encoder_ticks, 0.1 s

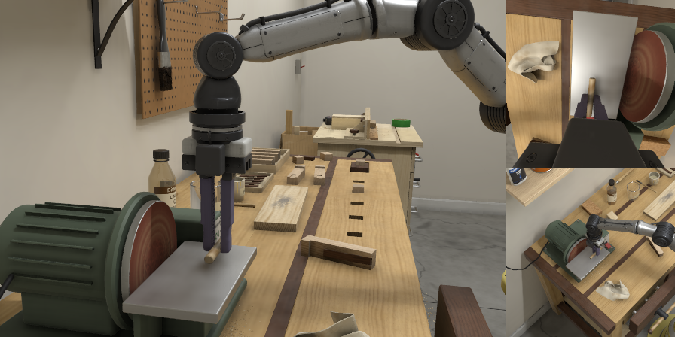R joints 20 40 3 62 0 75 -65, 520 -190 120, 0 0 -100, 71 -71 0, 11. Camera 831 375 358, -53 -82 -21, -84 54 1
2276,2506,2078,2756,2047,2900,1308,11

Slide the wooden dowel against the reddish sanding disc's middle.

2275,2509,2075,2749,2047,2907,1308,8
